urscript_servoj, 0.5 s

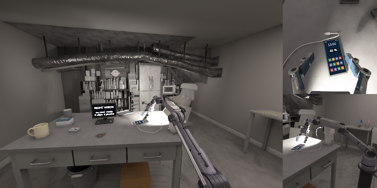R joints 43 60 81 35 90 -89, 571 -353 64, 40 41 -82, 71 -70 -1, 93. Camera 54 404 465, 57 -80 -17, -82 -58 0
servoj([0.7573, 1.0528, 1.4184, 0.6115, 1.5634, -1.5508])
rq_move(30)

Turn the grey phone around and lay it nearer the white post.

servoj([0.7492, 1.1059, 1.4484, 0.6127, 1.5642, -1.5535])
